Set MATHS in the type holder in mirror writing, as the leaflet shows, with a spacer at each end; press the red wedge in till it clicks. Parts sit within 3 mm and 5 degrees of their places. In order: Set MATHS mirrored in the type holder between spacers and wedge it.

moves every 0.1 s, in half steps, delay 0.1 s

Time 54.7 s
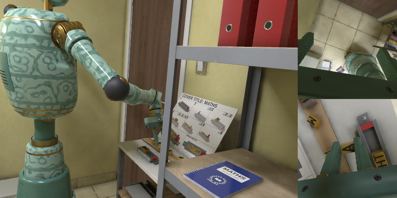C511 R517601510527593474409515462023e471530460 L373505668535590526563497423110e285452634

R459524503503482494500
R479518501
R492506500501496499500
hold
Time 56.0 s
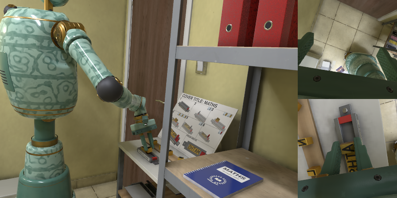C511 R510608510533592478415520452023e468532458 L373505668535590526563498423110e285452634

R499508499
R499506499500500503500
R496504498498500504500
R497502500494500511500
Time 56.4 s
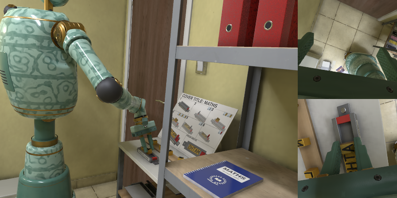C511 R510610510532592478414519452023e468533459 L373505668535590526563498423110e285452634

R500504500488500519500
R500506500488500522500
R500506503489500518500
R500506503494500511500
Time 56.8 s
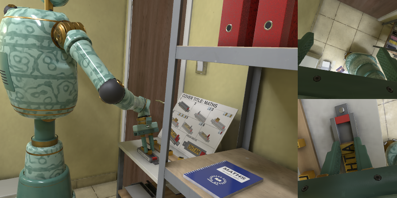C511 R510611510521594471413504451023e470535464 L374505669535590526563498423110e285452634

R500506503
R500504500
R500502500
hold
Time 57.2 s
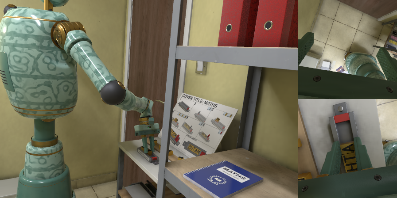C511 R510612511518594470413500451023e470536466 L373505668535590526563497423110e285452634

hold
R500500500
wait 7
R500500500500500500510
R500500500500500500506
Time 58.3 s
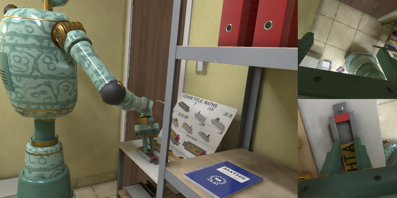C511 R510612511517594470413500451033e470536466 L373505668535590526563497423110e285452634

R500498500
R500486500
R499470499500504500500
R501450499506516503500
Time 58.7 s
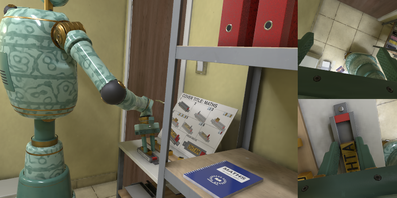C511 R510609511517594469413500452029e471535465 L373505668535590526563498423110e285452634

R507434499510532505500
R527432494515542505500
R549440485517546506505
R569456480518550505500
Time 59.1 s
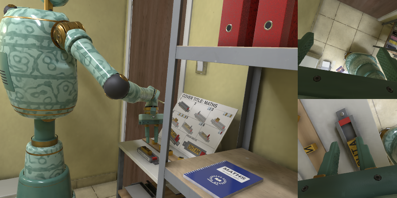C511 R515596509506597476403501477029e474527462 L373505668535590526563497423110e285452634

R580474478518552502500
R584488477520554501500
R583500478520552498500
R583506478519552497500
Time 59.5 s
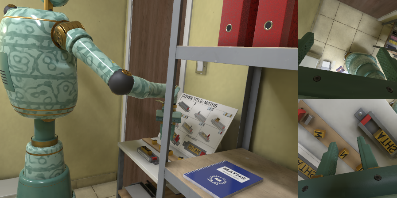C511 R532593505498599489401499515034e478526465 L373505668535590526563497423110e285452634

R582512479516550494500
R564518484513540493500
R544526489510526493500
R521520494504512496500
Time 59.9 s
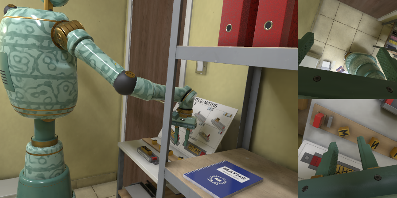C511 R545596502498600500409499542034e481527472 L374505668535590526563498423110e285452634

R507510496500504497500
hold
hold
R499514501
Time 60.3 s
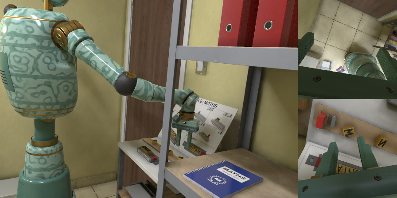C511 R546598501500600500410500544034e481527473 L373505668535590526563498423110e285452634

R498530504
R497544506
R497550506
R497550503
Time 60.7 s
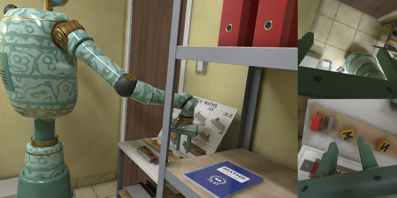C511 R546606502499600500410499544034e481530478 L373505668535590526563498423110e285452634

R499542501
R500532500
R499522499
R500510497
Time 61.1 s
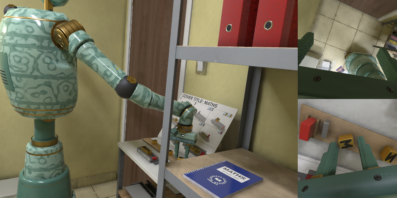C511 R545613502499600500410500544034e481532483 L373505668535590526563498423110e285452634

R500502500
hold
R500500500501500499482
hold
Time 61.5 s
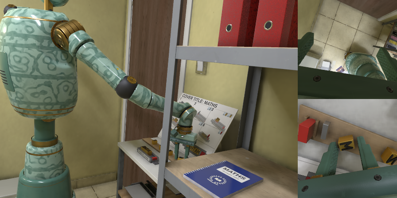C511 R545614502500600500410500544030e481532483 L373505668535590526563498423110e285452634

hold
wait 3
R500480500500500500490
R500462500500502500500
R499454499501514501500
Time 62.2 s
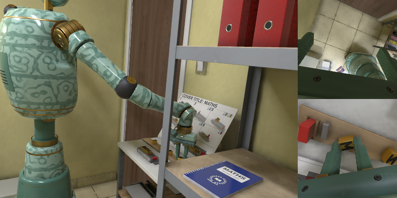C511 R546611502500600500410500544023e480532480 L374505668535590526563498423110e285452634

R493458501501530504500
R481466503501544504500
R470476506503554503500
R464484506504558504500
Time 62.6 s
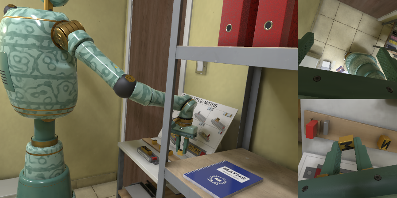C511 R543604503499600501423498564023e479530473 L374505669535590526563498423110e285452634

R462490505504560504500
R464492506506560503500
R463494507506558503500
R463494507506560503500
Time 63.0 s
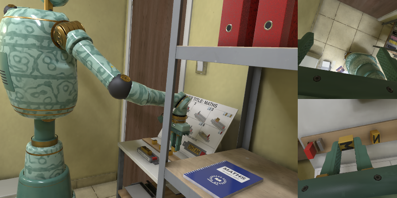C511 R536601504498600505456495590023e475530465 L373505668535590526563497423110e285452634

R463496507506560503500e477500466
R463498507506558500500e476500468
R466500507506558500500
R467500506506558500500
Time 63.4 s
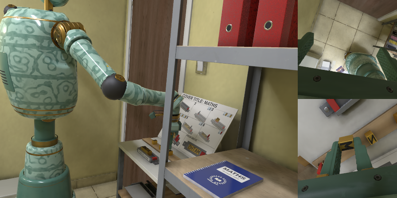C511 R528601505501600509497491600023e470529458 L373505668535590526563498423110e285452634

R467502506506558500500
R467502506504558499500
R467502506506558497500
R469502504504558496500e474504478
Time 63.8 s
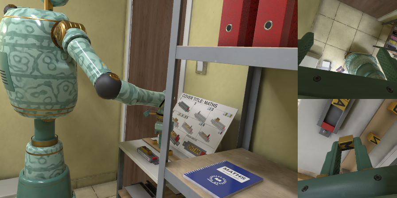C511 R522601506506599512539487591023e466528452 L373505668535590526563497423110e285452634

R467504503504558496500
R469506504504558496500
R469508504503558497500
R473514503503548497500
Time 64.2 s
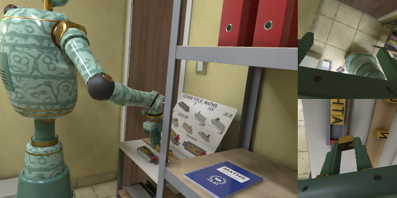C511 R515602507514598511572482567023e460530449 L373505668535590526563497423110e285452634

R480516502503538497500
R487512501501522499500
hold
hold
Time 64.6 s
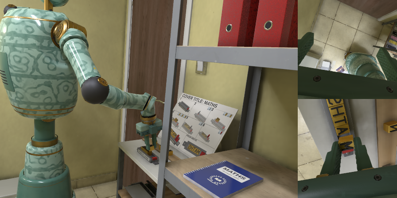C511 R511605508517598509586481548023e457532449 L373505668535590526563498423110e285452634

hold
R501498499
hold
R501502499
R501506499
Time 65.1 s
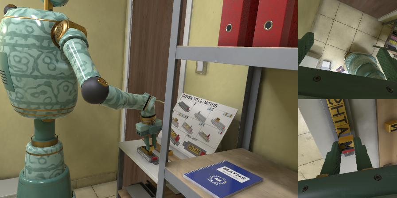C511 R512605507517598509585481548023e457532449 L373505668535590526563498423110e285452634

R500510500
R500510500
R500512500
R500512500
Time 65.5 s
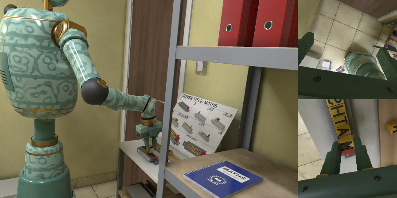C511 R512608507517598509585481548023e457534450 L373505668535590526563498423110e285452634

R500510500500500497500
R500508500
R499510499
R499508499500500503500
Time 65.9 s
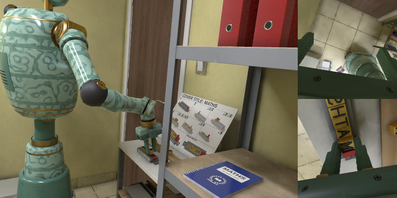C511 R512610507518598509585480548023e456535450 L373505668535590526563498423110e285452634

R496502498498500504500
R497500497494500511500
R499504499489500518500
R500506500488500522500
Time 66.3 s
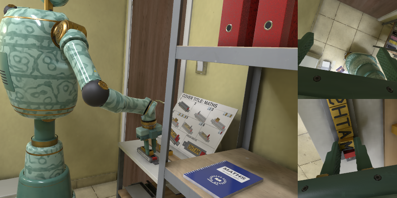C511 R512611507510599505586489549023e459535453 L373505668535590526563498423110e285452634

R500506503489500518500
R500506503494500511500
R501506501
R501504501
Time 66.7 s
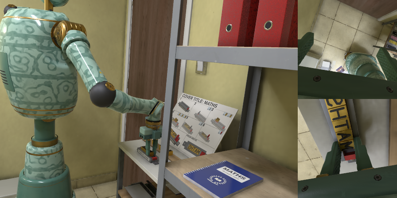C511 R511612508501600500587499549023e462537458 L373505668535590526563498423110e285452634

hold
hold
R500500500500500500510
R500500500500500500506
hold
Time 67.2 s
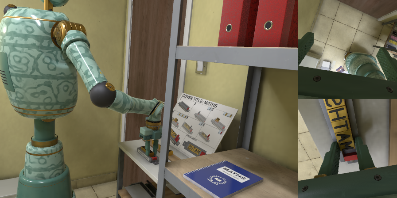C511 R512613508501600500587499549029e462537458 L373505668535590526563498423110e285452634

hold
R500496500
R499480501
R500460500
R504436496
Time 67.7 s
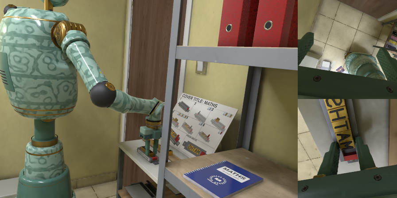C511 R512610508501600500587499549029e463535456 L373505668535590526563498423110e285452634

R517424492499498501500
R543426482e527464491
R569442472501496501505e527476505
R594464460501496501500
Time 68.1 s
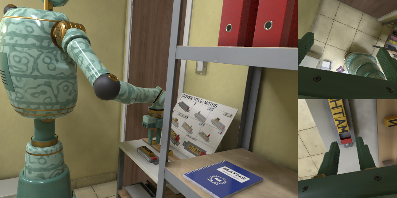C511 R517596505501600500586500550029e468528454 L373505668535590526563497423110e285452634

R610484454500496500500
R614502452
R604514456500496500500
R576524468
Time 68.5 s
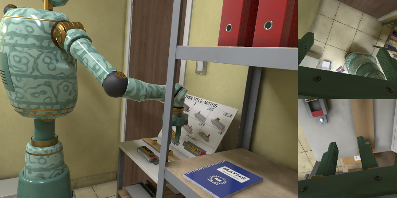C511 R539593496500600500585500553034e477528465 L373505668535590526563498423110e285452634

R548526481
R519518491
R506506497
hold
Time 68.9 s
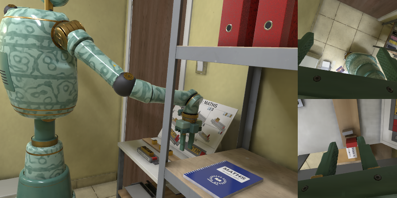C511 R548597493499600500584500554034e480528472 L374505668535590526563498423110e285452634

hold
R499516501
R497530503
R496544504500498500500
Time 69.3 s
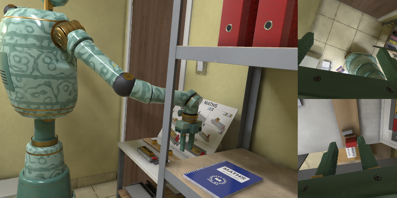C511 R548600493500600500584500554034e480529473 L373505668535590526563498423110e285452634

R496550504
R499550501
R500542500
R500530500
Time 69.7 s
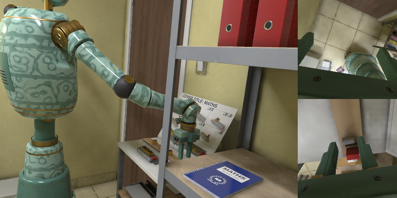C511 R547609493500600500584500554034e480532480 L373505668535590526563498423110e285452634

R500522500
R500512500
hold
hold
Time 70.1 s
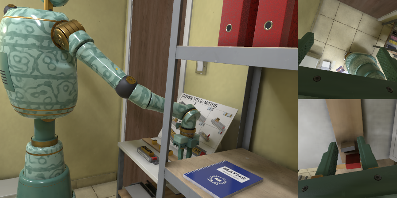C511 R547614493500600500584500555034e481532482 L373505668535590526563498423110e285452634

hold
hold
R500498500500500500482
hold
hold
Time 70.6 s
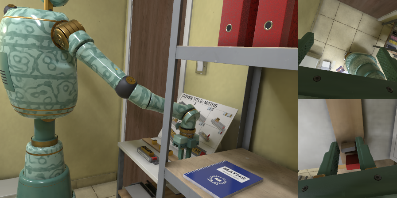C511 R547614493500600500584500555023e481532482 L373505668535590526563498423110e285452634

hold
hold
R500500500500500500490
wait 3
R500480500
R500462500500498500500
R499456499500484500500
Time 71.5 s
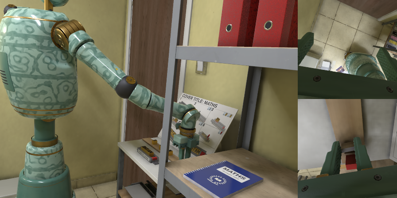C511 R547611494500600500584500555023e480532479 L374505669535590526563498423110e285452634

R494464500499470501500
R489472502498454504500
R481480503497446506500
R476486506497442503500
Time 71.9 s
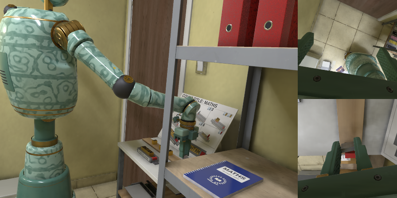C511 R546604494499600499568501573023e479531474 L373505668535590526563498423110e285452634

R474490505497440503500
R474492505497440503500
R474494505497440503500
R473494506497440503500
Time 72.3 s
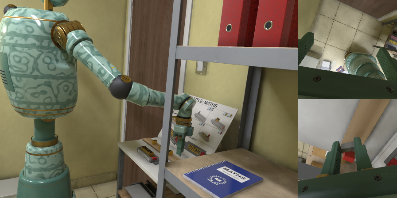C511 R541602495499600496531504595023e476530468 L373505668535590526563498423110e285452634

R474496507497442503500
R476496506496442501500
R476498506496440501500
R476498506497440500500
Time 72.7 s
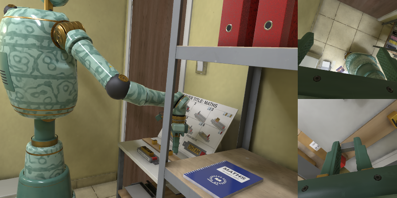C511 R536601496501600493488507599023e474530463 L373505668535590526563498423110e285452634

R476498506497442500500
R474498507497442500500
R474500507496440498500
R477500508496442498500
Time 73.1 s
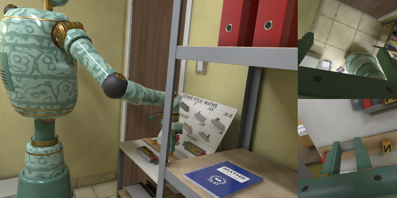C511 R531601498506599492448510585023e472528458 L373505668535590526563498423110e285452634

R477500508497442500500
R479500506499442499500
R479502506499440499500
R477500508499440499500
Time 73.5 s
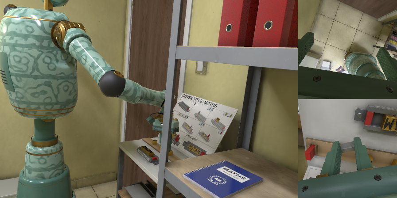C511 R526601499511599493417513555023e470525454 L373505668535590526563498423110e285452634

R477500508500442497500
R477502508500442497500
R476504509500440497500e488490481
R477504510500440497500
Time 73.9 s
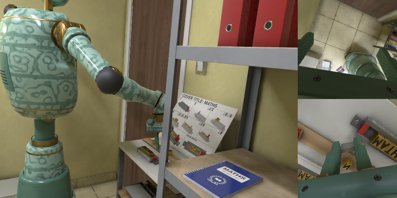C511 R521602501515599497402515516023e468522450 L373505668535590526563498423110e285452634

R477504510500440497500
R476506509502442496500
R476508509502444496500
R480512508501450499500
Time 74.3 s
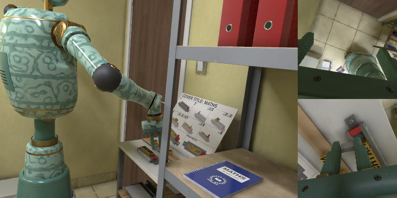C511 R516603503518598505405518474023e467519446 L373505668535590526563497423110e285452634

R483514508501460499500
R490510504501476499500
hold
hold
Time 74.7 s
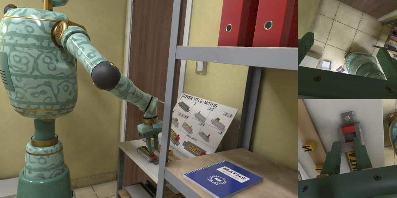C511 R514605504517598510415520451023e466519446 L373505668535590526563497423110e285452634

hold
R500502500
R500508500
R500510500
R500512500
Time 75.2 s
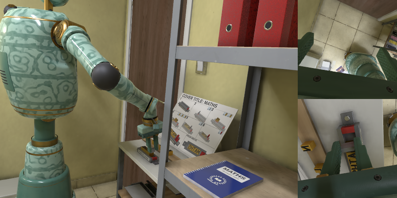C511 R514607504517598510415520452023e466520446 L373505668535590526563498423110e285452634

R500512500
R500512500
R500510500
R500510500
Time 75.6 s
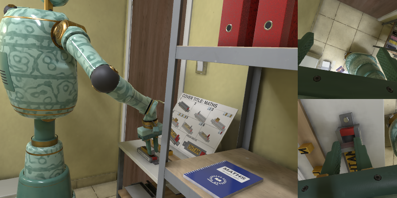C511 R514609504517598510415519452023e465522447 L373505668535590526563498423110e285452634

R499508499
R497504497499500501500
R497502497495500507500
R499502499491500517500
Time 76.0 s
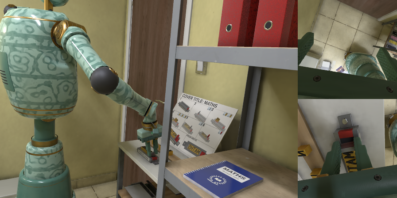C511 R513611504516598509415519452023e466523448 L373505668535590526563498423110e285452634

R500506500488500522500
R501506501488500519500
R500506503491500514500
R500506503495500507500
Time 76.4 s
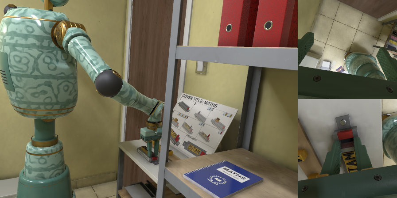C511 R514612504503600501413503451023e469527454 L374505669535590526563498423110e285452634

R500506503
hold
hold
R500502500501500501510
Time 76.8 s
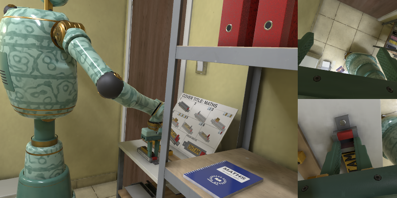C511 R514612504501600500413501451023e469528455 L373505668535590526563498423110e285452634

R500502500501500501506
R500502500500500500500
hold
hold
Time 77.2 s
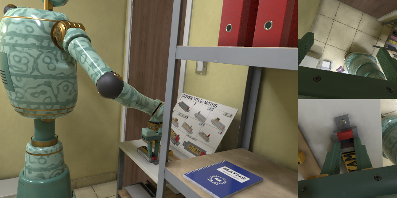C511 R514613504500600500413500451029e469528455 L373505668535590526563497423110e285452634

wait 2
R500490500
R499472501499500499500
R503448497489500494500
R512430492478500488500
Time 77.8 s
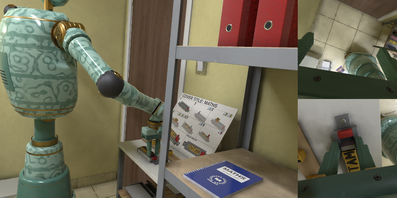C511 R514609504501600499413500451029e470524454 L374505668535590526563498423110e285452634

R533426486471502483500
R556434481467502482505
R582454477463500480500
R605472472457500477500
